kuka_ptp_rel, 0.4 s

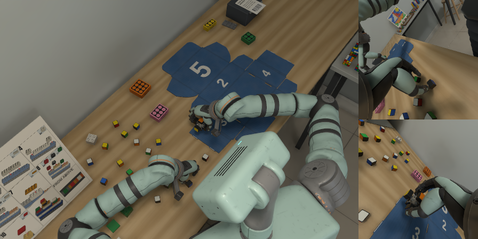R joints 61 60 -48 121 74 -86 74, 509 -142 94, 0 0 -100, 93 38 0, 50, tips 13 8 105, 19 71 106, 5 71 105. L joints 63 40 -59 125 82 -78 33, 368 -14 56, 0 0 -100, -19 98 0, 17, tips 12 -18 104, 13 -61 105, 5 -36 62. Torso joints 184. Base. Camera -49 247 1185, 47 -26 -84, -49 -87 -1

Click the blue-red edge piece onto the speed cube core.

R: GRIP(35.0)
L: PTP_REL {A1 -4.24, A2 -1.03, A3 -1.70, A4 -2.13, A5 -5.37, A6 2.56, A7 -2.57}
L: GRIP(13.5)
L: SET_thumb({thumb_x -0.1, thumb_y -4.1, thumb_z 0.0})
L: SET_index({index_x 0.1, index_y 4.1, index_z 0.0})
